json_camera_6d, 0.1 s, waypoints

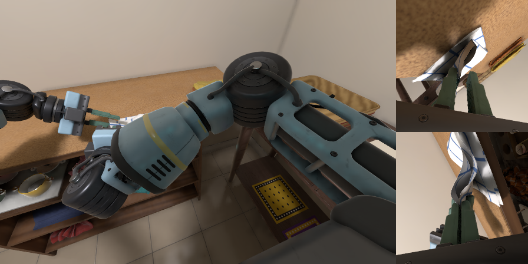R -231 -3 416, -32 -48 82, -15 87 46, 2. L -262 -33 460, 77 17 61, 23 -97 -1, 16. Base. Head -19 45. Camera 1192, 0 -71 -70
{"right": {"position": [-0.231, -0.003, 0.416], "rotation": [0.936, -0.021, 0.351, -0.153, 0.875, 0.460], "gripper": 0.002}, "left": {"position": [-0.262, -0.033, 0.460], "rotation": [-0.595, -0.147, 0.790, 0.227, -0.974, -0.011], "gripper": 0.016}, "base": [0.000, 0.000, 0.000], "head": [-0.329, 0.781]}

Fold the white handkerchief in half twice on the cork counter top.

{"right": {"position": [-0.232, -0.001, 0.418], "rotation": [0.941, -0.045, 0.336, -0.132, 0.865, 0.484], "gripper": 0.000}, "left": {"position": [-0.263, -0.035, 0.463], "rotation": [-0.579, -0.234, 0.781, 0.288, -0.955, -0.073], "gripper": 0.016}, "base": [0.000, -0.001, 0.000], "head": [-0.326, 0.781]}
